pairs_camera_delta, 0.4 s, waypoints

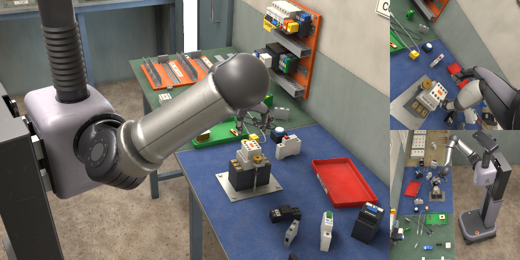R 151 -2 1095, 0 83 55, 94 -18 28, 53, tips 13 7 105, 20 72 106, 5 72 105, -8 34 56. Base. Camera 792, 0 -83 -55

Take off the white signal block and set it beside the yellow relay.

position x=+4 y=+46 z=+31 rotation rx=-0.1 ry=+0.0 rz=+0.0 grip=+1 thumb thumb_x=+0 thumb_y=+0 thumb_z=+0 index index_x=+0 index_y=+0 index_z=+0 middle middle_x=+0 middle_y=+0 middle_z=+0 ring ring_x=+0 ring_y=+0 ring_z=+0 | base forward=+0 left=+0 turn_left=+0.0
